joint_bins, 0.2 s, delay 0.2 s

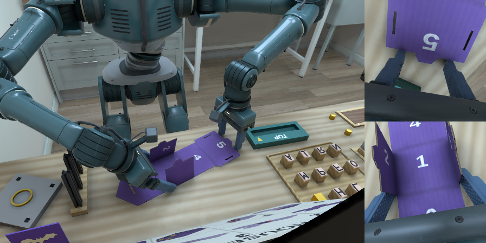R joints 73 30 -88 78 -65 63 -71, 487 -30 16, -19 62 -76, 96 29 0, 100. L joints 99 43 -117 110 -90 70 -8, 419 191 19, -1 3 -100, -96 -29 0, 61. Torso joints 393. Base. Camera 886 -95 515, -74 22 -64, 27 96 2

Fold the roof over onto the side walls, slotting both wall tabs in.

128 128 128 128 128 128 128 228 139 124 132 128 140 136 128 142 128 128 128 128
